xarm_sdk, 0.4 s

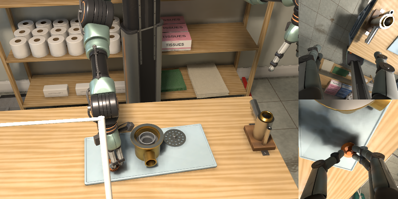R 523 -472 53, 0 0 -100, 100 3 0, 18, tips 0 -18 146, 12 17 146, -12 17 147. L 591 193 241, 0 0 -100, 0 -100 0, 126, tips 0 75 145, 12 -74 147, -12 -74 147. Camera 1123 -680 861, -65 38 -66, 51 86 -1
right.set_servo_cartesian([522.6, -472.1, 53.4, 180.0, 0.0, 91.7])
right.set_gripper_position(124)
right.move_thumb(0.0, -18.3, 145.6)
right.move_index(11.5, 17.2, 146.5)
right.move_middle(-11.5, 17.1, 146.8)
left.set_servo_cartesian([590.7, 192.7, 241.0, -179.9, 0.1, 0.0])
left.set_gripper_position(850)
left.move_thumb(0.0, 75.1, 145.4)
left.move_index(11.5, -74.1, 146.5)
left.move_middle(-11.5, -74.1, 146.5)

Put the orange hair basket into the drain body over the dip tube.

right.set_servo_cartesian([522.4, -472.3, 50.8, 179.9, 0.1, 91.8])
right.set_gripper_position(128)
right.move_thumb(0.0, -18.2, 145.6)
right.move_index(11.5, 17.7, 146.4)
right.move_middle(-11.5, 17.7, 146.7)
left.set_servo_cartesian([590.3, 192.6, 241.1, -180.0, 0.1, 0.0])
